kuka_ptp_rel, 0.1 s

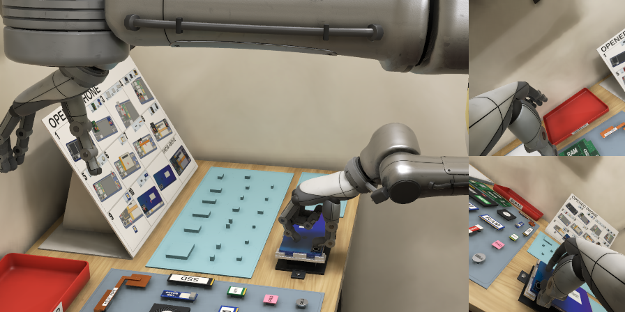R joints -32 17 -14 125 -5 -44 20, 363 -321 50, 18 -1 -98, 98 -4 18, 9, tips 17 33 122, 18 69 124, 7 47 80, -11 43 71. L joints 89 32 -83 85 -123 70 -101, 673 -25 310, 0 0 -100, -100 0 0, 104, tips 9 10 133, 25 -112 135, 6 -113 135, -11 -113 131. Torso joints 882. Base. Camera 195 876 736, 22 -89 -39, -97 -23 -2

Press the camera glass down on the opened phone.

R: PTP_REL {A1 0.14, A2 -0.21, A3 0.04, A4 -0.95, A5 -0.05, A6 0.75, A7 -0.09}
R: GRIP(8.9)
L: PTP_REL {A1 -0.03, A2 -0.03, A3 0.00, A4 -0.13, A5 0.03, A6 -0.06, A7 -0.10}
